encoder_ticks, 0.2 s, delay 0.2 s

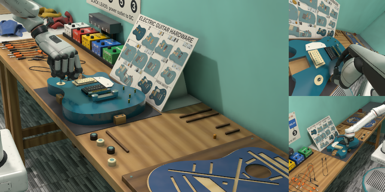R joints -57 10 111 -68 95 96, 424 288 886, 4 -7 -100, 60 -80 8, 4, tips 25 48 155, 26 82 157, 9 63 89, -15 61 79, -31 60 72. Torso joints 381. Base. Camera 3 -1236 1520, 40 82 -41, 90 -43 2
1397,2161,3309,1277,3131,3140,4,25,48,155,26,82,157,9,63,89,-15,61,79,-31,60,72,381,0,0,2048

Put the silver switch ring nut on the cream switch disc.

1344,2187,3283,1280,3057,3119,0,25,52,152,26,78,155,9,64,89,-15,62,79,-30,59,73,381,0,0,2048
